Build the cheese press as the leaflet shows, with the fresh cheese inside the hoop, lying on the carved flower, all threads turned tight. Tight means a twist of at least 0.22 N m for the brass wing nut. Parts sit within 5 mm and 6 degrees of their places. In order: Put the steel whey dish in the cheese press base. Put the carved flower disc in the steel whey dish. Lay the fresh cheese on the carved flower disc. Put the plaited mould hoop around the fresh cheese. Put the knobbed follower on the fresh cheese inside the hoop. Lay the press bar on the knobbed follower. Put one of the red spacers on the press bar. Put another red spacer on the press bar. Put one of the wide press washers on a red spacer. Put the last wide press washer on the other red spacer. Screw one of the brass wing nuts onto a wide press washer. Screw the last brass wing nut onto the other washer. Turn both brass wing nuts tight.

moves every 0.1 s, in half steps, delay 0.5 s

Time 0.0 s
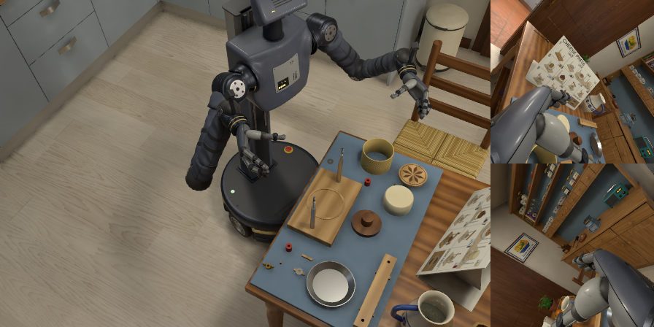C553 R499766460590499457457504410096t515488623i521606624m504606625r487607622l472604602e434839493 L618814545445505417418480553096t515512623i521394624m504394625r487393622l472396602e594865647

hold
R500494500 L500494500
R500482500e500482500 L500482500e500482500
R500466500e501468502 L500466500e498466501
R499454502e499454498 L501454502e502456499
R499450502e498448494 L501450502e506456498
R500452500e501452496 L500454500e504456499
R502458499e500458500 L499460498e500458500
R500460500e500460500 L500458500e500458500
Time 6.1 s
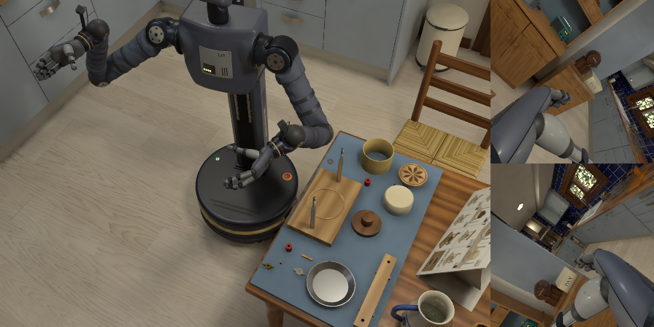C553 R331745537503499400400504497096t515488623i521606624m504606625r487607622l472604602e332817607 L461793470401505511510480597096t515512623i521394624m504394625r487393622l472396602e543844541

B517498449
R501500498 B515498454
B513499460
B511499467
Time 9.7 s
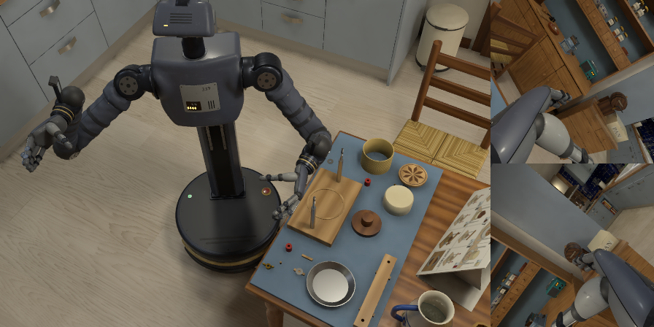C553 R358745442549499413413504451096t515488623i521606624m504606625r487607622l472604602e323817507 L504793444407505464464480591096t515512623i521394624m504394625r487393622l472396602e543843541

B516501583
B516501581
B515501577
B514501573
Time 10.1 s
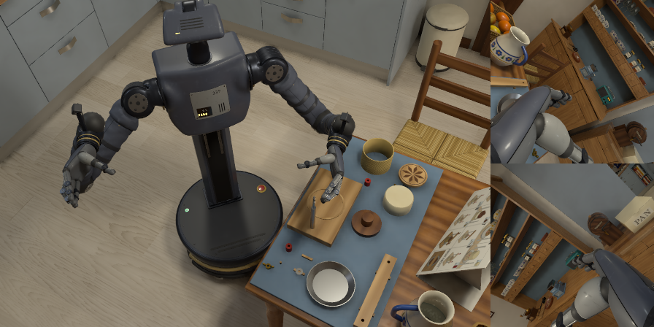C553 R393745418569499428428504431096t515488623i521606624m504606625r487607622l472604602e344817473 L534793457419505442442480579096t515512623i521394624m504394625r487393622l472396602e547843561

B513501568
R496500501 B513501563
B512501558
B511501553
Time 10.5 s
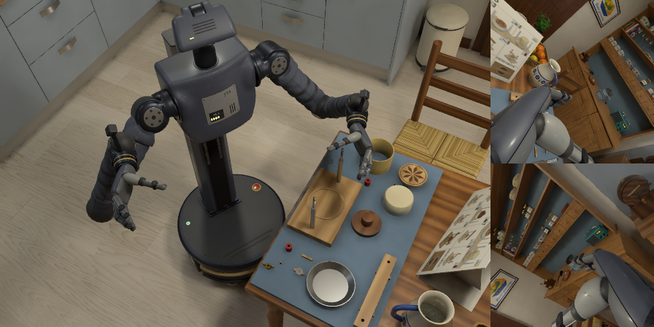C553 R430745405584499446446504416096t515488623i521606624m504606625r487607622l472604602e369817447 L559793475435505425425480563096t515512623i521394624m504394625r487393622l472396602e547843579

B509501547
L498500499 B508501541
B507501535
B506501529
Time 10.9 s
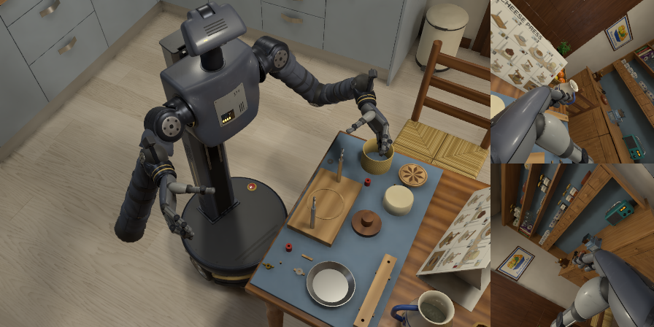C553 R461745401593499462463504407096t515488623i521606624m504606625r487607622l472604602e394817431 L575793494450505414415480548096t515512623i521394624m504394625r487393622l472396602e544843594

R498500499 B505500523
B504500516
R496500501 L499498498 B503500510
B501500504
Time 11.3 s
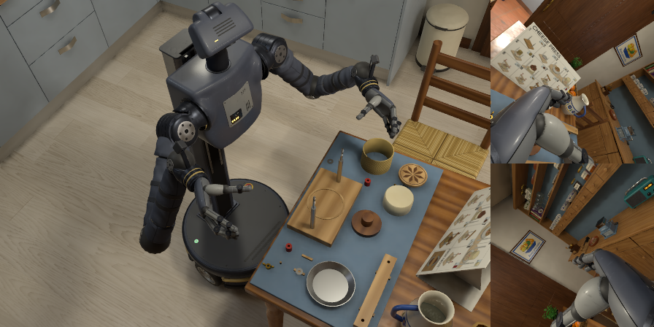C553 R483745402597499475475504403096t515488623i521606624m504606625r487607622l472604602e412817422 L583793509461505408409480537096t515512623i521394624m504394625r487393622l472396602e540844604

hold
hold
hold
hold
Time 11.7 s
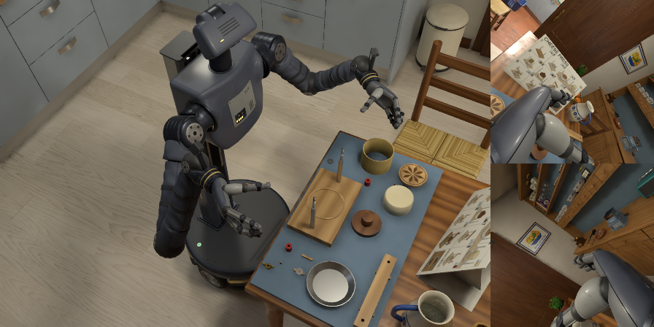C553 R492745403598499480480504402096t515488623i521606624m504606625r487607622l472604602e421817420 L587793515467505406407480532096t515512623i521394624m504394625r487393622l472396602e538844607

R500516492492496502500t500502501i500498501m500498500r500498500l500498501 L503494503501500498500 B500500500
R495534485485492507500t500510501i500490501m500489500r500489500l500492504 L503490510504500493500
R494550479480490510500t500511501i500489501m500488500r500488500l500492504 L504510513507500481500
R493560477474488510500t500513500i500488500m500488500r500489500 L505534515510500472500
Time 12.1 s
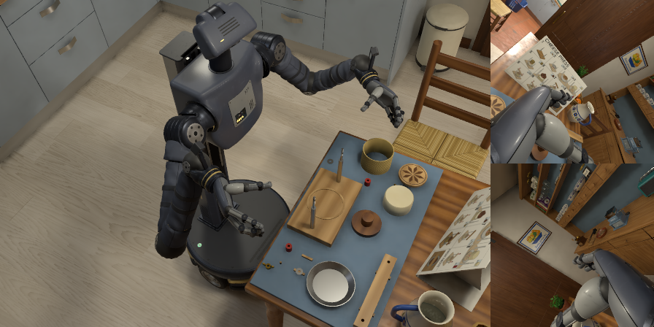C553 R492745403598499480480504402096t515488623i521606624m504606625r487607622l472604602e421817420 L586793515467505406407480532096t515512623i521394624m504394625r487393622l472396602e538844607

R493566477470486511500t500512500i500489500m500488500r500488500l501494503 L505546515514498469500
R493568477470486513500t500513500i500489500m500488500r500488500l501487503 L505548515514498469500
R496570478470486513500t500514500i500489500m500488500r500488500l500482502 L505546515513500467500
R498570480470484511500t500512500i500489500m500488500r500488500l500486501 L502544514513500467500
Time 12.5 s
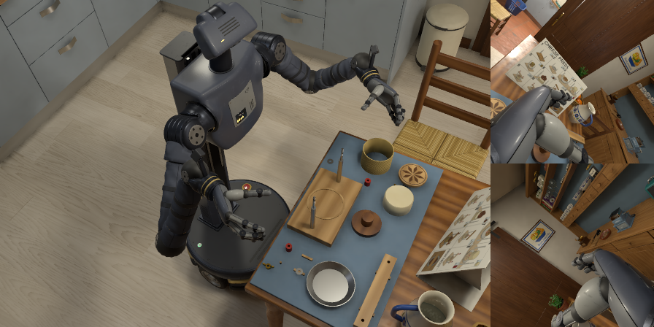C553 R492750401599502485485496401089t515495624i521598626m504599625r488599622l472599605e419823424 L587792516467509406406484531096t515512623i521394624m504394625r487393622l472396602e539843608

R504572484472484511500t500510500i500488500m500488500r500488500l500489500 L500542515514498469500
R507574489472486512500t500509500i500487500m500488500r500488500l500489500 L501540516514498469500
R513574496470486513500t500509500i500487500m500488500r500488500l500489500 L501540516513498467500
R518574503470486511500t500510500i500494500m500495500r500494500l500495500 L499540517513498467500
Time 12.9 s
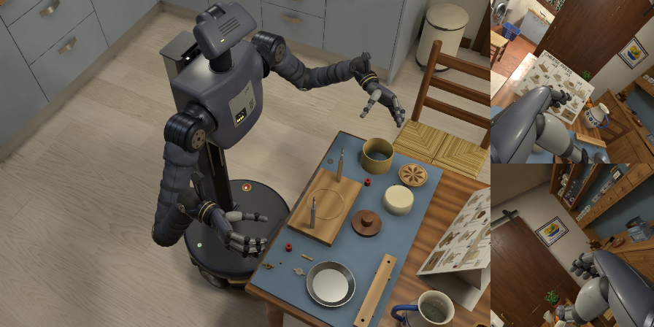C553 R491767396599510496499470405054t515513624i521582626m504582625r488582622l473582609e408840444 L589804520473527408405506530096t515512623i521394624m504394625r487393622l472396602e532844615

R524572510470486511500t500504500i500495500m500494500r500495500l500496500 L494538516514500469500
R530570516470486513500t500504500 L494538514514500469500
R537568525470486513500t500502499i500497499m500499499 L495540510514498469500
R541566532470484513500t501510497i500494498m500497499 L493540506514498469500
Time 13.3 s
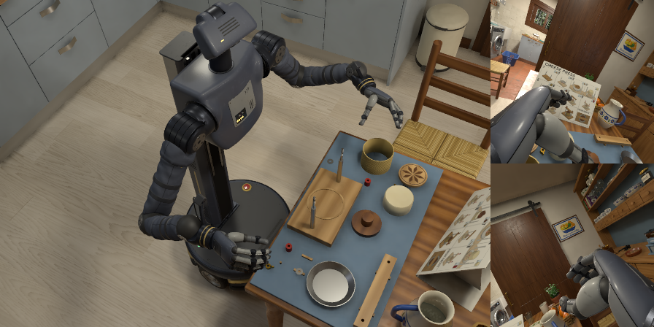C553 R492782393598518503511453412029t515524624i521568626m504568626r488568622l472569609e398840451 L589813523481541411408524530096t515512623i521394624m504394625r487393622l472396602e527844619

R544566535470484513500t500502500i500499500m500499500 L491540505513500467500
R544566537470486511500i500502501m500500501 L491538505513500467500
R543568537470486511500i500503501 L493538504514500469500
R540572536470484513500 L493536504512500471500
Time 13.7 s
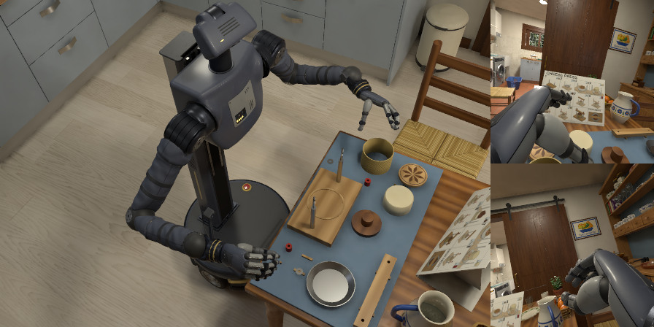C553 R499800397595529509527435429014t515531624i521561626m504561625r488562622l472564609e390836454 L589823527496554416417545534096t515512623i521394624m504394625r487393622l472396602e518844625

R534578531470484513500 L495532504508498479500
R526584524470486513500 L497526503507498488500e485500505
R515592514470486513500 L499514502e492500500
R506596507470484511500 L501504502501500498500e498500501
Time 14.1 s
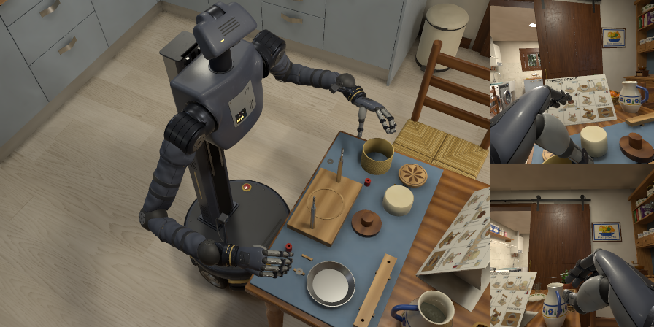C553 R508815405591540512540424449012t515534624i521560626m504561626r488562622l472564609e400845459 L587832528511562422431561539096t515512623i521394624m504394625r487393622l472396602e512843628

R499598498470486511500 L500500500
R493598492470486513500
R488594489472486512500
R490588486476488511500
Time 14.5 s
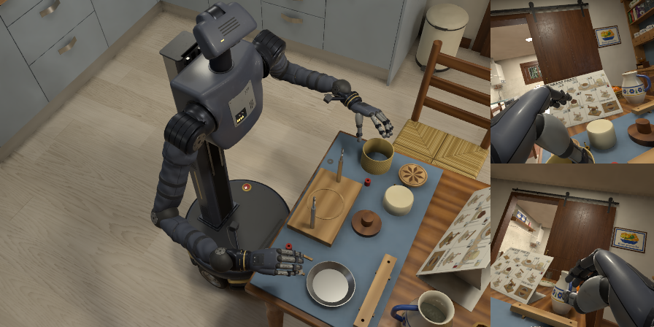C553 R514832411586550512551420469012t515533624i521561626m504561626r488562622l472564609e405849463 L587838529519564426438566542096t515512623i521394624m504394625r487393622l472396602e509842630

R499570490484492509500
R507548494491496505500
R506524498
R502506499
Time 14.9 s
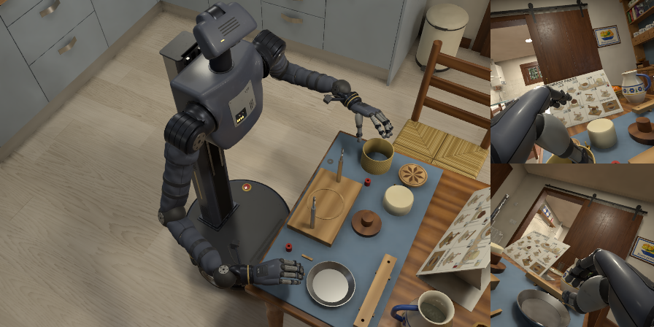C553 R513857410579560509561421496012t515533624i521561626m504561626r488562622l472564609e412851464 L587838529519564426438566542096t515512623i521394624m504394625r487393622l472396602e509842630

hold
hold
R512512498
R527524498499498502500
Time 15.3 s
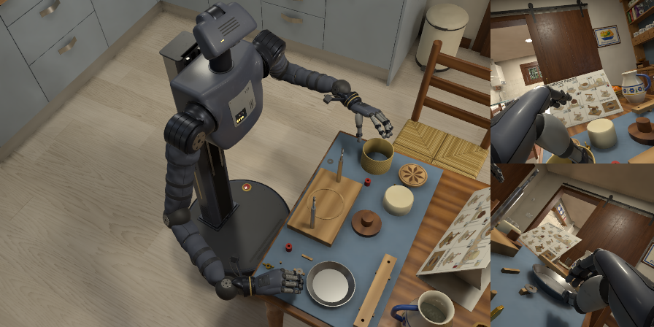C553 R513868408577564507564423505012t515533624i521561626m504561626r488561622l472564609e415852463 L587838529519564426438566542096t515512623i521394624m504394625r487393622l472396602e509842630

R532526501
R530524503500500500500
R524520503
R517514501
R511508501
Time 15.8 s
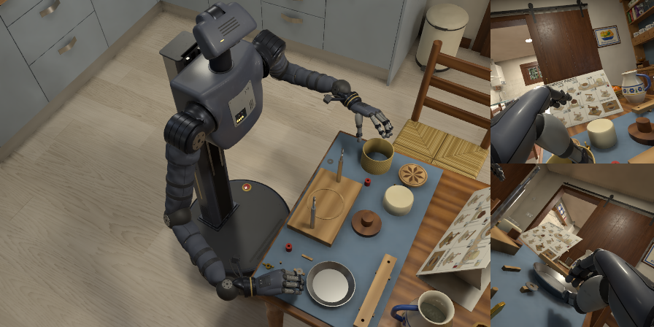C553 R515870408576564507564423505012t515533624i521561626m504561626r488561622l472564609e418852462 L587838529519564426438566542096t515512623i521394624m504394625r487393622l472396602e509842630

hold
hold
hold
Rt500504501i500494500m500494500r500494500l500494500
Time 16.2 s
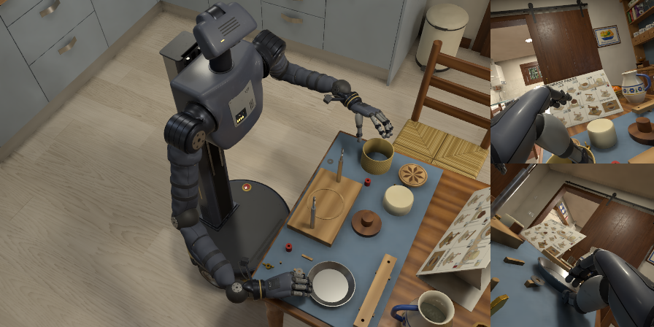C553 R521875408576564507564424506012t515533624i521561626m504561626r488561622l472564609e423853462 L587838529519564426438566542096t515512623i521394624m504394625r487393622l472396602e509842630

hold
Rt500505500i500493499m500494499r500494500l500494500
Rt500506499i500494499m500494499r500499499l500494500
Rt501509496i500495498m500497498r500497499l500494500
Rt502520491i499490495m500495497r501496498
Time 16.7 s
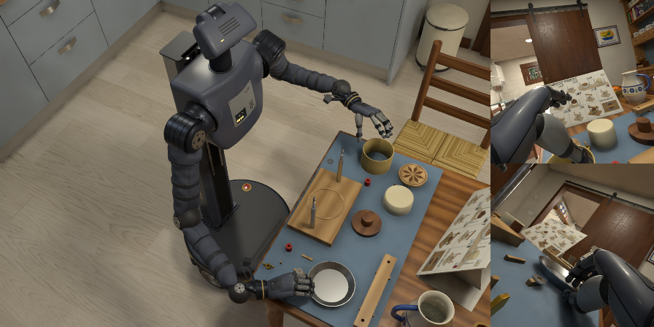C553 R522876408576565507564424506011t515535624i521561626m504561626r488561622l472563609e424853462 L587838529519564426438566542096t515512623i521394624m504394625r487393622l472396602e509842630

Rt504531484i498484492m501492495r501495498
Rt504532482i498483491m501491495r501494498
Rt505531483
R500492500i500482492
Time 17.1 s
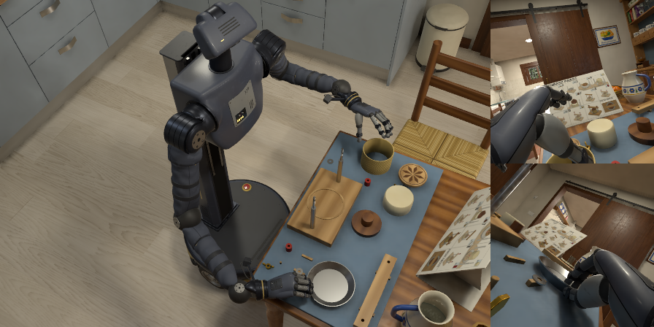C553 R522876408576564507564424506000t515539625i521554626m504554626r487557622l472556610e424853462 L587838529519564426438566542096t515512623i521394624m504394625r487393622l472396602e509842630

R500482500t503531483i495483492
R500476500m500492496e485494492
R500476500e485494492
R500480500t504530484i500480491e493498498
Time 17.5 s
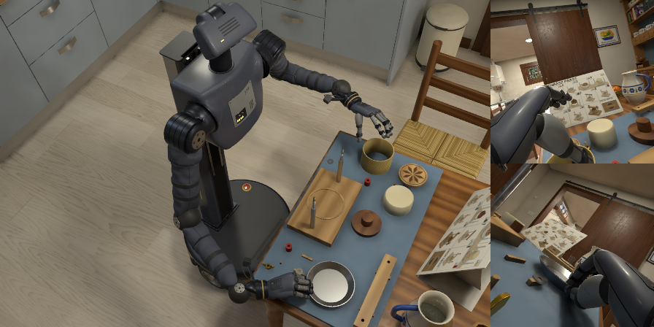C553 R522876408576565507564424506000t515542623i520553625m504553625r488556622l472552610e424853462 L587838529519564426438566542096t515512623i521394624m504394625r487393622l472396602e509842630

R500490500
hold
Ri501478489
hold
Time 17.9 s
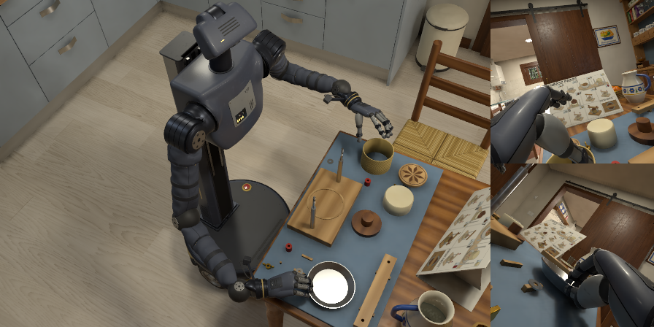C553 R522872408576565507564424506000t515543623i520554625m504553624r488554621l472552610e421852461 L587838529519564426438566542096t515512623i521394624m504394625r487393622l472396602e509842630

Lt500501500i500498500
Lt500507497i500492496m500495498r500498499
Lt498514492i500486492m500487492r500491495l500495497
Rt501529484i497479489 Lt500519488i500481487m500484489r500488492l499491494
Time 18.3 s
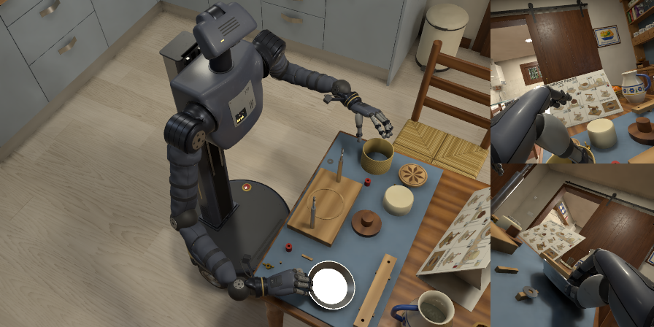C553 R522870408576565507564424506000t516544623i518555625m504553624r488553621l472552610e421852461 L587838529519564426438566542096t515512623i521394624m504394625r487393622l472396602e509842630

Lt500517488i500482486m500485489r500481486l498484486
Lt501510490i500489490l498484485
Li500494494m500492494r500490492
Lt500501498
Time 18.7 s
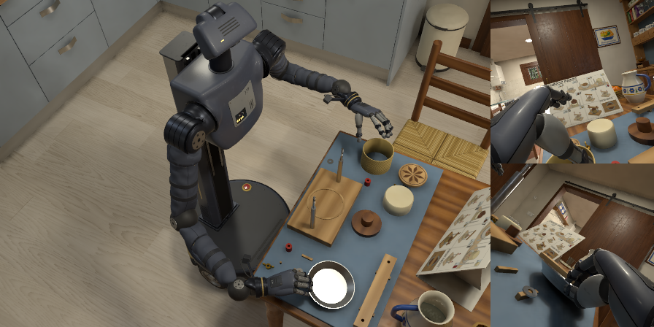C553 R522870408576565507564424506000t517543623i522555626m504552624r488553621l472552610e421852461 L587838529519564426438566542096t515514622i521393624m504392625r487393621l472396602e509842630

Ll499497497
R494488502 L508502498502502501500t500494506i500511508m500511508r500509508l502509509
R485466507t500528485r500498499 L522506491511504503500t500488509i500513510m500513510r500512510l502510511
R467452516501498498500 L538510487520504504500t500489509i500512510m500513510r500513510l502509509
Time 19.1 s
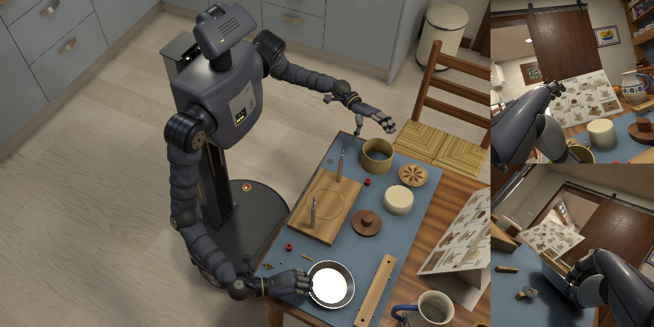C553 R522870408576565507564424506000t517543623i522555625m504552624r488553621l472552610e421852461 L587838529519564426438566542096t515536607i521372609m504373612r487372607l470379588e509842630

R442450530501496496500 L552514484527504507500t500492506i500507506m500505504r500506504
R424454539500494494500 L559514480529506506500t500495503i500506504m500506503r500506504l500505504
R418458546500494494500 L563514479531506507500t500496502m500504502
R419462549502492493500 L566514478533506507500t500496502
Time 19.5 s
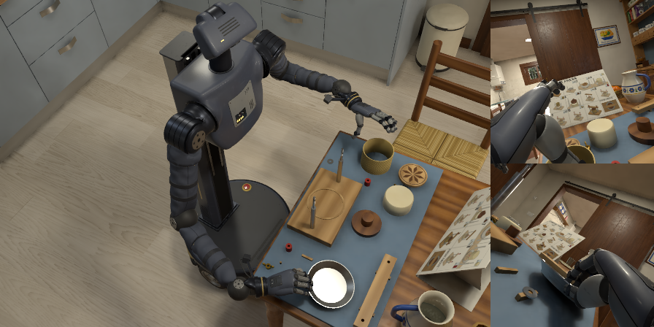C553 R521869408576565507564424506000t517543623i523555625m504552624r488553621l472552610e420852461 L588838529518565426438566543096t515535608i521373609m504372611r487372607l470378587e510842630

R422468555502492493500e436484551 L570512477531506505500t500498501i500505502m500503501
R429472563502494493500 L570514477531506505500t500505497i500501500m500500501
R434476574500494494500t499528485i497478489m501491495 L570516475533506507500t500500499m500500501
R446482583500492494500 L567524472533506507500t500498501i500498499m500499500
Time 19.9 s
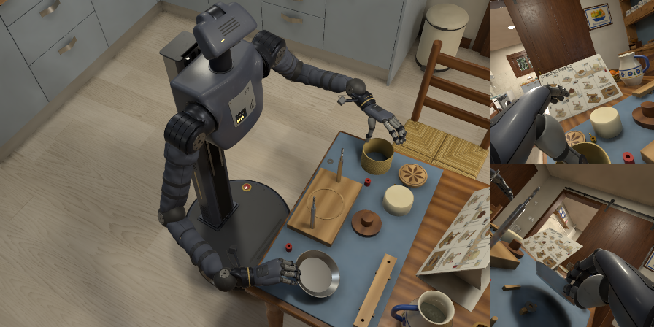C553 R507858416577563509562422508000t517543623i523555625m504553625r488554621l472552610e405850468 L600842525511580442437552559096t515522618i521387620m504386621r487385617l472389597e532839623

R462490591502492493500 L562536469531506505500t502497502
R479498596 L543552470531506505500t501499501
R494504600503496495500e470472576 L519564473531506505500t499500500
R510510602502494493500e458462548 L504564480524504503500t499500500
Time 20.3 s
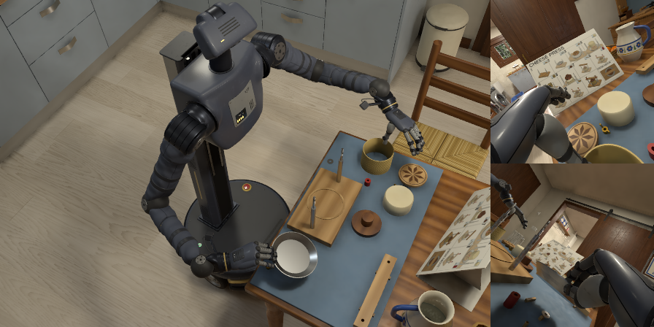C553 R491851429579559513559420510000t517543623i522555625m504553625r488554621l472552610e391847482 L615846521504593463438531572096t515521618i521390622m504388622r487387619l472390598e551832611

R521514598t499527486i499477488e456458526 L498552486513502500500
R530516593501498496500e471470523 L496534493506500500500
R540518590503498495500e489486520 L498516499
R552518584503496495500e502502506
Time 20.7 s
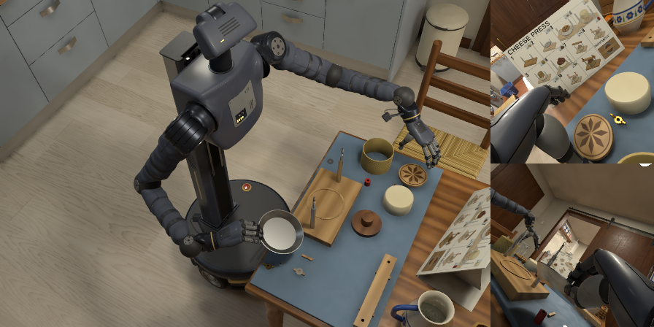C553 R484849449581557516556418512000t516544623i520555625m503553625r488553621l472552610e385842500 L626856515497599487441509580096t516518620i521389621m504388622r487387619l472390598e561827596

R564520573501496496500e512516486
R578518550501498496500e534534475
R588516524501498496500
R596512498501496496500
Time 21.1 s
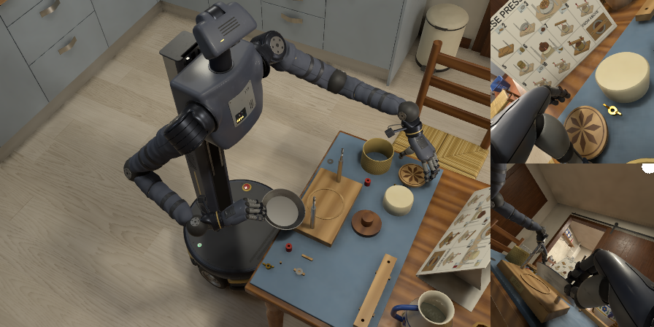C553 R489852471582554519552416512000t516543623i522555625m503553625r488554621l472552610e378835506 L626866513495600497442500582096t515518620i521389621m504388622r487387619l472390598e561828592

R593508476
R576510467501498498500t499527486m501490494
R550518472e548526465
R526516484e525514474
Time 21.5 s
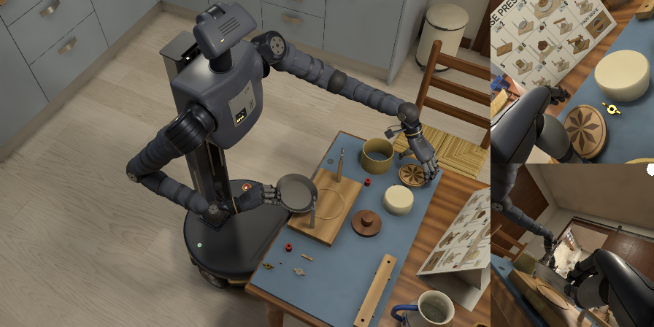C553 R505856485583551521550414512000t516543623i522554625m503553625r488554621l472552610e386842502 L626866513496600497442500582096t515518620i521389621m504388622r487387619l472390598e561828592

R510506493499500498500e509504489
hold
hold
hold
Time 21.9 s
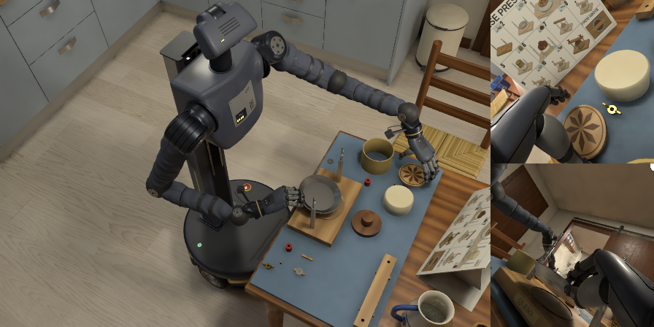C553 R523859481584549523548413513000t516543623i522554625m503553625r488554621l472552610e400851492 L626866513496600497442500582096t515518620i521389621m504388622r487387619l472390598e561828592

R500504500493500498500 L498516501500502500500
R498508501486500496500 L498532501
R499510502484500494500t498526487i497477488m502489494r500498500e502502506 L498536501
R501514502486500496500e500500500 L500534500
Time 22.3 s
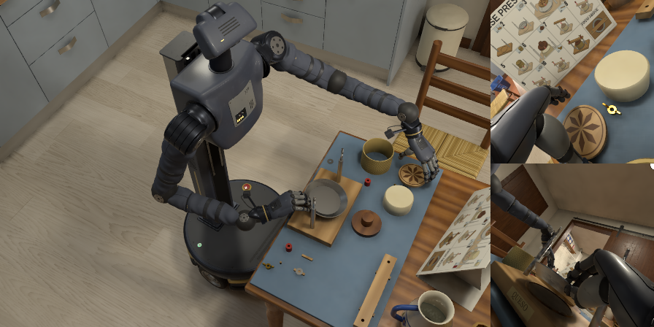C553 R525861480584549523547413513000t516543623i522554625m503553625r488554621l472552610e401852491 L626866513496600497442500582096t515518620i521389621m504388622r487387619l472390598e561828592

R501518502493500496500e501500496 L498530501
R498522501t498526486m500490494r501496499e501500496 L498520501
R498522501 L500510500
R500518500
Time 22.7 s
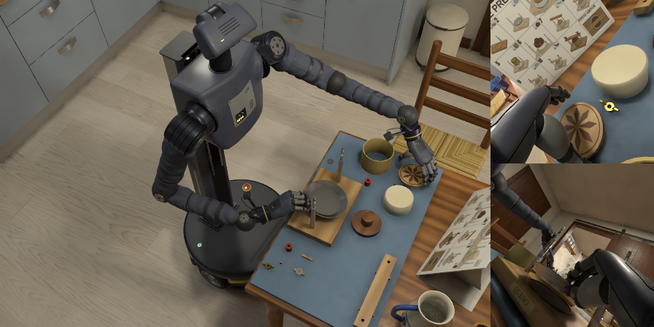C553 R525862480585549519545413520000t516543623i522554625m504553625r488554621l472552610e402852492 L626872513495600497443500582096t515518620i521389621m504388622r487387619l472390598e560830591

hold
R500504500
hold
hold
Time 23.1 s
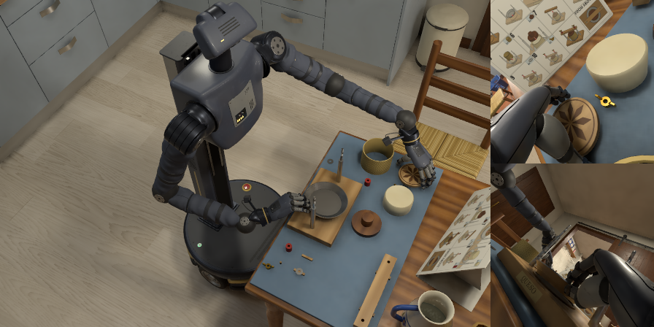C553 R525867480586548517544413523000t516543623i522554625m504553625r488554622l472552610e402852491 L626876513495600497443500582096t515518620i521389621m504388622r487387619l472390598e559831591

Rt498520491i498482492m501492496r500497499 Lt500496502i500504502m500505502r500505503l500504503
Rt499507498i499494498m500497499r500499500 Lt500488505i500511505m500513503r500513503l501509506
Rt500499500i500501500m500501500r500501500l500501500 Li500511504r500514502l501511506
Rt500498500i501502500m500502500r500502500l500503500 Lt500491502i500510502m500510501r500507501l500509505
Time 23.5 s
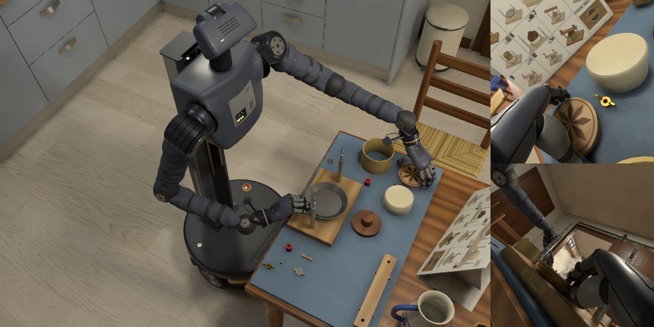C553 R525868480586548517544413523000t516543623i522554625m503553625r488554622l472552610e403852492 L626876513496600497443500582096t515518620i521389621m504388622r487387619l472390598e559831591

Rt500497499i501503499m500503499r500504500l500504500 Lt500495501i500500501m500504500r500503500l500503502
Rt500497500i500504500m500504500r500505500l500505500 Lt500482504i500504502m500507501
Rt499494500i500505500m500505500r500506500l500506500 Lt500469505i499511504m500510501
Rt499495501i500503501l500506500 Lt500466504i499515504m501512501r500505501
Ri500501500m501503500l500506500 Lt500465503i499519504m501516500l499500500
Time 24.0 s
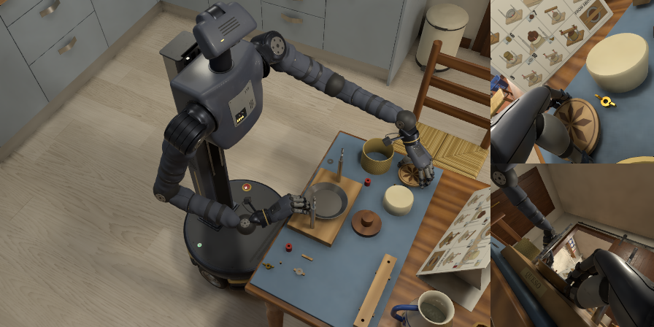C553 R525868480586548517544413523000t516541624i521555626m503554625r488554622l472552610e403852492 L626876513496600497443500582096t515512623i521397625m504397625r487400621l473401605e559831591

Rt500496501 Ll500501500
Rt499496501
Rt499495501 Lm501515500
hold
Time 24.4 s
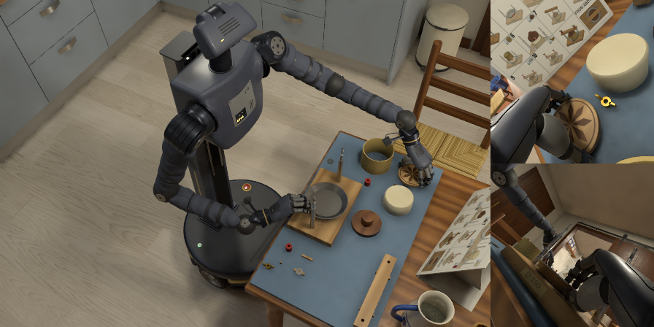C553 R525868480586548517544413523008t516536623i522560625m503559625r488560622l472559609e403852492 L626876513496600497443500582096t516509624i521396625m503397625r487401621l473403606e559831591

Rt499494501
Rt499493502
R498500499 L499498498
R477490494501500502500t499493502 L499478498
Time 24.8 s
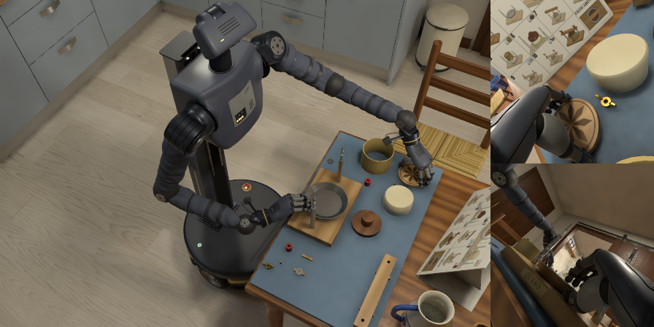C553 R525868480586548517544413523010t516536623i522560625m504561625r488562622l472564609e403852492 L626876513496600497443500582096t516509624i521397625m504398625r487402622l473407608e559831591

R455478488503502503500t499493501 L496450495500498500500
R440468487512510507500t500495501 L486428481499492498500t498465503r501505501
R438464481522518510500t501502499 L473422466498486499500
R458454465525520513500t501504499 L455432455498484501500
R484444448525520515500t501504499e455470447 L439446449498484501500
R503440434525520515500e464470402 L426462447498486501500
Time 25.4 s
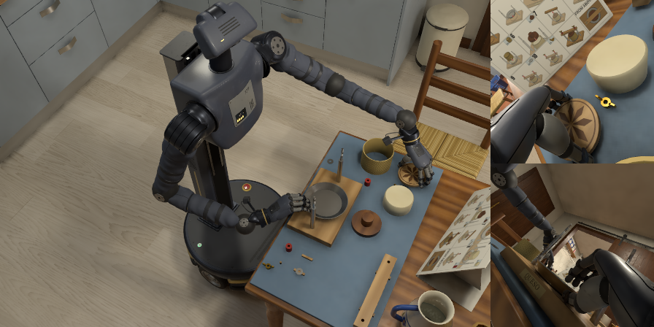C553 R523867479586548517544413523014t515532625i522560625m504561625r488562622l472564609e401852492 L626875513495600497443500582096t516509624i521397625m504398625r487402622l473408608e559830591

R512438423525520513500e476458357 L417470452500486500500
R523442418524520510500t500501500e494438318 L410476458500486500500
R530452412522518510500e516416309 L409480462500488500500
R535466406518516511500e533414340 L410484464502490501500
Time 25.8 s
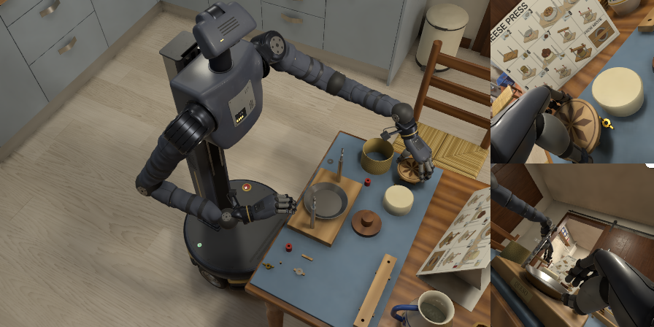C553 R511857473583554515554416503015t515531625i522560625m504561625r488562622l472564609e385843488 L618857505496600495435501576096t515509624i521397625m504398625r487402622l473408608e560830589

R538476403516514510500 L410486464502490501500
R538484405515512508500 L407490467502492501500
R536486410512510507500 L403492470502492501500
R526488425507508504500 L402498473501494502500
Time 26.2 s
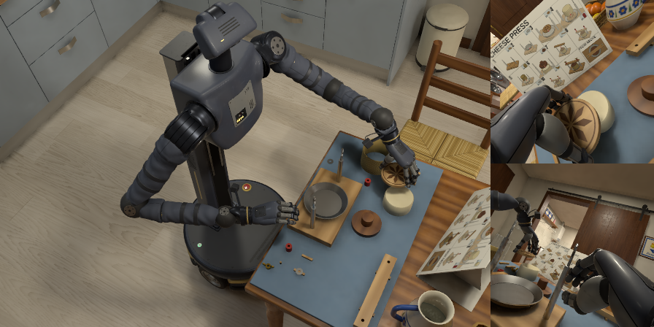C553 R514845455579559514561424479013t515532624i522561625m504561625r488562622l472564609e383829451 L599851495498600494427502568096t515509624i521397625m504398625r487402622l473407608e556835584

R516488447503506503500 L403504477501496502500
R507492475 L405512483502496501500
L407522488501496502500e470518484
L414538499500496500500e480514504
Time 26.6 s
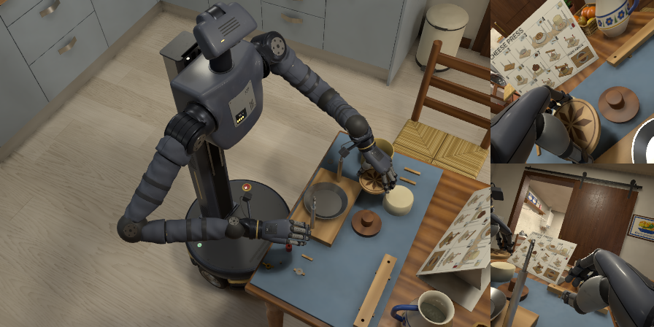C553 R523840434576563514563432464013t515533624i522561625m504561625r488562622l472564609e393815430 L579848487498600495422501562096t515509624i521397625m504398625r487402622l473407608e551839575

L427550507e477518515
L452548508t499465503i498517503r501504500e476518518
L475540506501500502500
L489524503
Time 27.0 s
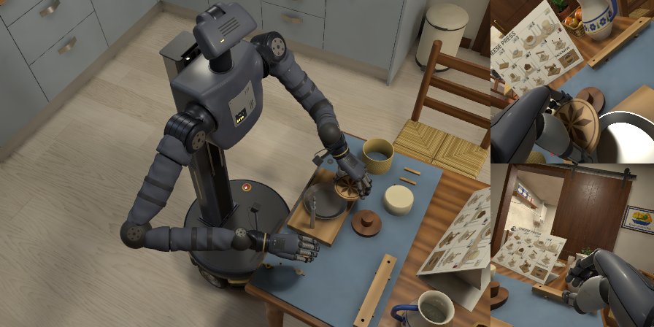C553 R526838424575565513564434460013t515533624i522561625m504561625r488562622l472564609e395812426 L557850483497600495419500559096t515509624i521397625m504398625r487402622l473407608e543844569

hold
Lr501505501
hold
L502500499
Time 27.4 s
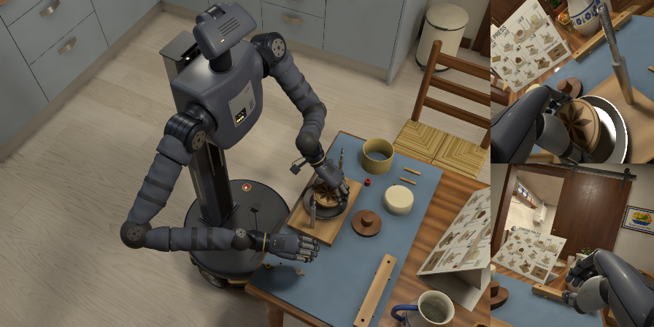C553 R526838425575565513564434460013t515533624i522561625m504561625r488562622l472564609e395812426 L543860484497600495418501558096t515509624i521398625m504398625r487402622l473407608e538847572

L503510497
L504520493
L503524495
L501520498
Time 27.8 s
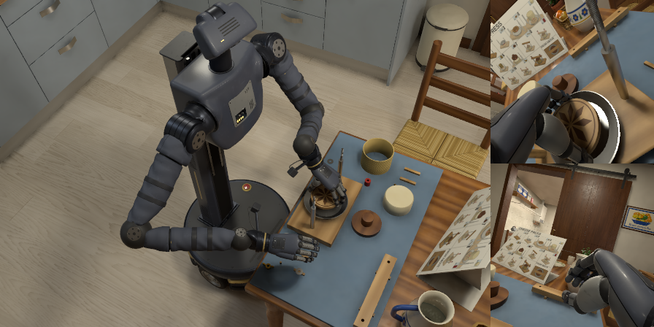C553 R526838425575565513564434460013t515533624i522561625m504561625r488562622l472564609e395812426 L542862484497600496418500557096t515509624i521398625m504398625r487402622l473407608e538848573

L501516502
L501514502
hold
L500506500
